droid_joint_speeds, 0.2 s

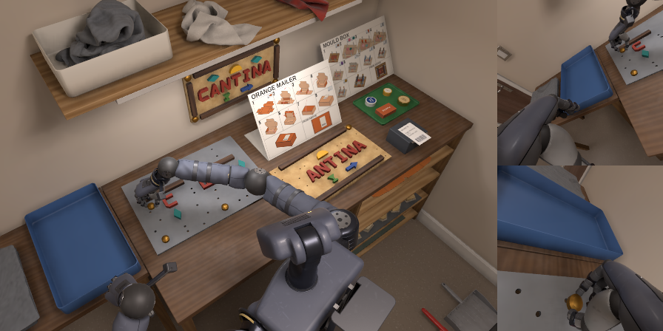R joints 81 4 -66 48 70 -63 -5, 710 35 60, 0 0 -100, 72 70 0, 13, tips 15 26 124, 15 63 125, 7 44 68, -10 40 60, -21 40 54. L joints 116 82 -68 135 97 -99 53, 360 301 252, 0 0 -100, -100 0 0, 96, tips 15 12 123, 21 -106 124, 4 -106 125, -13 -107 122, -28 -104 102. Torso joints 572. Base. Camera -138 368 1246, 45 -46 -76, -74 -67 -3

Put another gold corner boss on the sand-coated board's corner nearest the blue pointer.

[-0.02, 0.78, -0.13, 1.20, -0.05, -0.19, 0.71, 1.00, 0.000, 0.000, 0.000, 0.000, 0.000, 0.000, 0.000, 0.000, -0.007, 0.000, 0.002, -0.006, -0.001, 0.003, -0.005, -0.01, 0.01, 0.00, 0.00, 0.00, 0.01, 0.00, 0.00, 0.000, 0.000, 0.000, 0.000, 0.000, 0.000, 0.000, 0.000, 0.000, 0.000, 0.000, 0.000, 0.000, 0.000, 0.000, 0.002, 0.000, 0.000, 0.00]
